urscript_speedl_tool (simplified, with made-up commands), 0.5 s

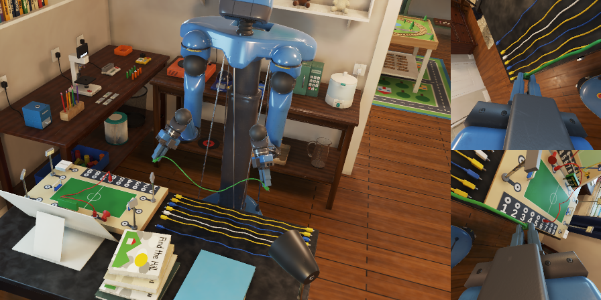R -225 1128 1626, -50 80 -35, -74 -60 -32, 12. L 266 1128 1480, 22 80 -56, -44 60 67, 12. Base. Camera 1306, 4 55 84, 100 -8 0

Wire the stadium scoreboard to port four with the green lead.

right: speedl(in_tool([-0.001, 0.000, 0.001, 0.01, 0.00, 0.00]), a=5)
right: rq_move(255)
left: speedl(in_tool([0.000, 0.000, 0.000, 0.00, 0.00, 0.00]), a=5)
left: rq_move(254)
set_base([0.000, -0.240, -0.001])
